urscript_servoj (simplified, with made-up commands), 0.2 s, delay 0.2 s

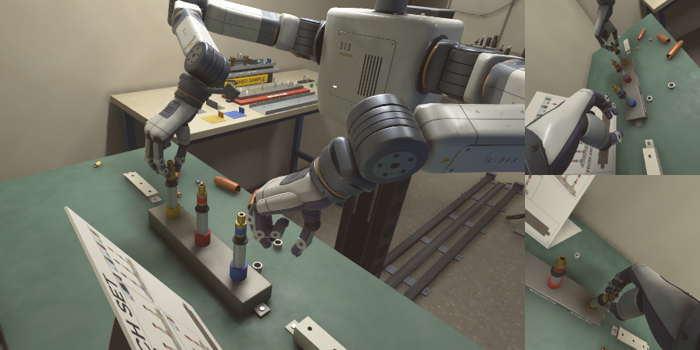R joints 103 36 -109 108 59 -65 81, 578 -105 152, -1 0 -100, 100 4 -1, 11, tips 13 34 124, 24 61 125, 6 60 125, -10 42 56, -22 41 51. L joints 93 55 -94 91 115 -58 -41, 572 219 173, 0 0 -100, -35 94 0, 29, tips 15 -25 124, 24 -69 125, 6 -69 125, -10 -41 66, -21 -39 60. Torso joints 689. Base. Camera 879 488 502, -60 -64 -48, -75 66 7
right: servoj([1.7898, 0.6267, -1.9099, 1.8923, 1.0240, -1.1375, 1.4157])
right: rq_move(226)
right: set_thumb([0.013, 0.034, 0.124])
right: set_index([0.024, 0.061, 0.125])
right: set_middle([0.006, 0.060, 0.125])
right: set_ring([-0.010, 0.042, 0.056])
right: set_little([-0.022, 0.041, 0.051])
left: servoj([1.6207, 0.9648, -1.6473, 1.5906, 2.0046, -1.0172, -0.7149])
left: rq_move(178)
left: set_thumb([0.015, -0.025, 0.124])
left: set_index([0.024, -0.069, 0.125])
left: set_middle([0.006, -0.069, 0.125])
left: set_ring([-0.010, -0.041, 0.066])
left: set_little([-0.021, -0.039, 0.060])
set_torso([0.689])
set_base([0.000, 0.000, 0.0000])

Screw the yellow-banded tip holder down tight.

right: servoj([1.7546, 0.3440, -1.8709, 1.6562, 1.2044, -1.7044, 2.1999])
right: rq_move(255)
right: set_thumb([0.018, 0.048, 0.120])
right: set_index([0.022, 0.055, 0.123])
right: set_middle([0.006, 0.054, 0.123])
right: set_ring([-0.010, 0.043, 0.056])
right: set_little([-0.021, 0.041, 0.051])
left: servoj([1.6219, 0.9633, -1.6462, 1.5877, 2.0064, -1.0196, -0.7156])
left: set_thumb([0.015, -0.024, 0.124])
left: set_ring([-0.010, -0.040, 0.066])
left: set_little([-0.022, -0.039, 0.059])
set_torso([0.688])
